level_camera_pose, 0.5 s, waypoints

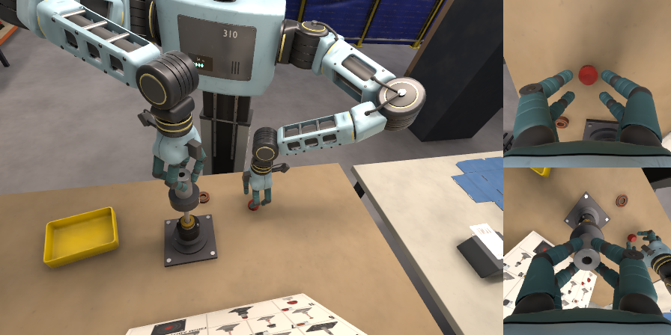R -100 417 346, 0 100 0, 55 0 83, 9, tips 19 -13 130, 19 13 130, -19 14 130, -19 -14 130. L 82 640 475, 0 100 0, 34 0 -94, 38, tips 19 27 131, 19 -27 131, -19 -27 131, -19 27 131. Base. Camera 1544, 8 73 68, 99 -11 0
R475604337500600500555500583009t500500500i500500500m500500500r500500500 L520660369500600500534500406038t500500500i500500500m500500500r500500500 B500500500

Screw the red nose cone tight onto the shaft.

R475617337500600500551500586000t499515493i503474485m503474486r503529483 L521669368500600499534499406038m500499500r500501500
